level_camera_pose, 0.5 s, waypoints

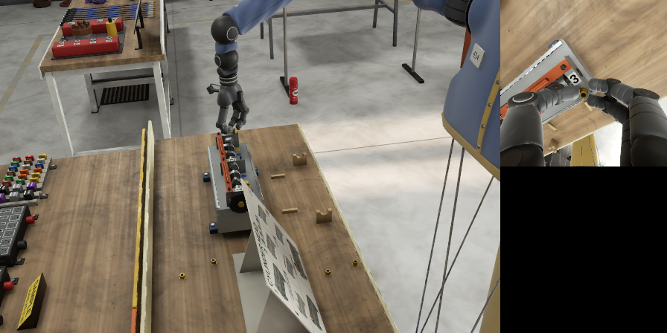R -111 906 1720, 0 100 0, 51 0 86, 12, tips 0 -18 159, 15 16 160, -15 17 160. Base. Camera 1081, -3 52 85, 100 5 0
R472727680500600500551500586012t500500500i500500500m500500500 B500500500

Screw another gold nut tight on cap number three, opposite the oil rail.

R472727679500600500484500599012t500499500m500501501
